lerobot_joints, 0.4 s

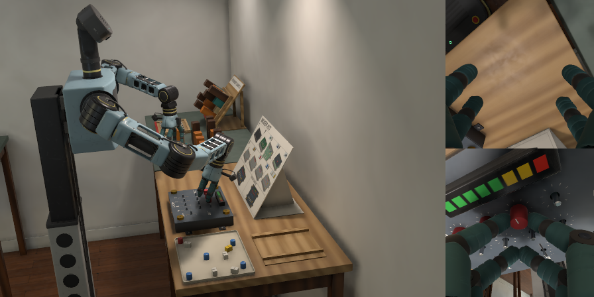R joints 56 21 -77 80 -102 89 -10, 408 -44 69, -33 11 -94, -41 -91 3, 13, tips 18 -15 131, 19 14 132, -19 5 128, -19 -7 128. L joints 86 91 -106 132 77 -75 -84, 329 333 156, 0 0 -100, 60 80 0, 80, tips 19 48 131, 19 -48 131, -19 -47 131, -19 47 131. Torso joints 830. Base. Camera 181 -1826 902, 16 93 -34, 98 -18 -4
{"right_j1.pos": 55.7, "right_j2.pos": 20.8, "right_j3.pos": -77.2, "right_j4.pos": 79.5, "right_j5.pos": -101.8, "right_j6.pos": 89.1, "right_j7.pos": -10.0, "right_grip.pos": 11, "right_thumb_x.pos": 18.5, "right_thumb_y.pos": -15.0, "right_thumb_z.pos": 131.1, "right_index_x.pos": 18.6, "right_index_y.pos": 13.7, "right_index_z.pos": 131.8, "right_middle_x.pos": -18.6, "right_middle_y.pos": 5.3, "right_middle_z.pos": 127.8, "right_ring_x.pos": -18.6, "right_ring_y.pos": -7.1, "right_ring_z.pos": 128.0, "left_j1.pos": 86.2, "left_j2.pos": 91.1, "left_j3.pos": -105.7, "left_j4.pos": 132.0, "left_j5.pos": 76.7, "left_j6.pos": -75.3, "left_j7.pos": -84.0, "left_grip.pos": 72, "left_thumb_x.pos": 18.7, "left_thumb_y.pos": 48.0, "left_thumb_z.pos": 131.1, "left_index_x.pos": 18.6, "left_index_y.pos": -48.3, "left_index_z.pos": 131.1, "left_middle_x.pos": -18.6, "left_middle_y.pos": -47.4, "left_middle_z.pos": 131.0, "left_ring_x.pos": -18.6, "left_ring_y.pos": 47.4, "left_ring_z.pos": 131.1, "t1.pos": 830.1, "forward.pos": 0.0, "left.pos": 0.0, "turn_left.pos": 0.0}

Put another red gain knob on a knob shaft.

{"right_j1.pos": 55.7, "right_j2.pos": 20.7, "right_j3.pos": -77.2, "right_j4.pos": 79.5, "right_j5.pos": -101.8, "right_j6.pos": 89.0, "right_j7.pos": -10.0, "right_grip.pos": 20, "right_thumb_x.pos": 18.5, "right_thumb_y.pos": -18.8, "right_thumb_z.pos": 131.1, "right_index_x.pos": 18.6, "right_index_y.pos": 18.5, "right_index_z.pos": 132.0, "right_middle_x.pos": -18.6, "right_middle_y.pos": 9.3, "right_middle_z.pos": 128.1, "right_ring_x.pos": -18.6, "right_ring_y.pos": -11.1, "right_ring_z.pos": 128.3, "left_j1.pos": 86.2, "left_j2.pos": 91.1, "left_j3.pos": -105.7, "left_j4.pos": 132.0, "left_j5.pos": 76.7, "left_j6.pos": -75.3, "left_j7.pos": -84.0, "left_grip.pos": 72, "left_thumb_x.pos": 18.7, "left_thumb_y.pos": 48.3, "left_thumb_z.pos": 131.1, "left_index_x.pos": 18.6, "left_index_y.pos": -48.0, "left_index_z.pos": 130.7, "left_middle_x.pos": -18.6, "left_middle_y.pos": -47.8, "left_middle_z.pos": 131.0, "left_ring_x.pos": -18.6, "left_ring_y.pos": 47.8, "left_ring_z.pos": 131.1, "t1.pos": 830.1, "forward.pos": 0.1, "left.pos": -0.1, "turn_left.pos": 0.0}
